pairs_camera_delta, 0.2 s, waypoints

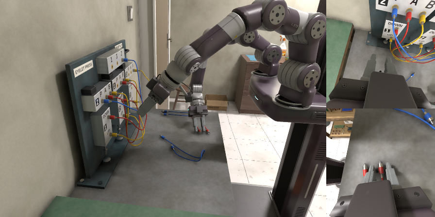R 187 108 1130, 6 96 -27, -100 4 -7, 29. L -67 4 739, -63 66 40, 14 -41 90, 26. Base. Camera 592, 0 -91 -42

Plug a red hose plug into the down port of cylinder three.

R: position x=-1 y=+2 z=+1 rotation rx=+0.5 ry=+0.0 rz=-0.1 grip=-29 | L: position x=-1 y=+0 z=+0 | base forward=+0 left=+0 turn_left=+0.0
